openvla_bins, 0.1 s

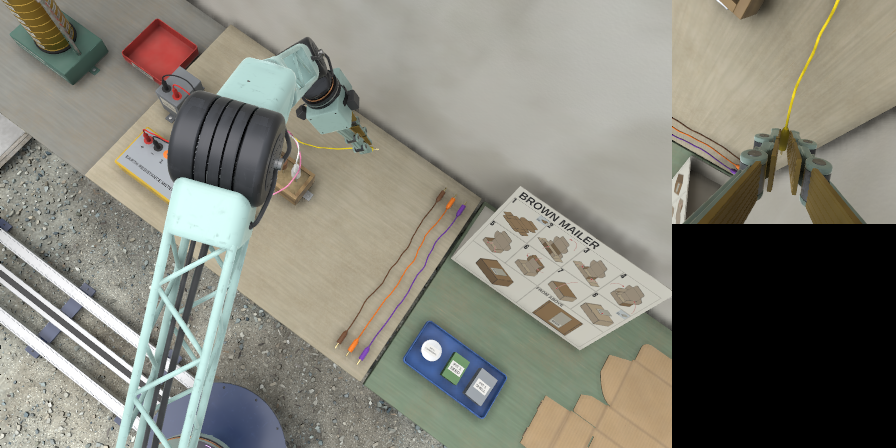R 73 -212 1280, 43 35 83, 3 -93 37, 11. Camera 1282, 9 -26 -96

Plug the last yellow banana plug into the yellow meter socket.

123 124 109 112 130 111 0
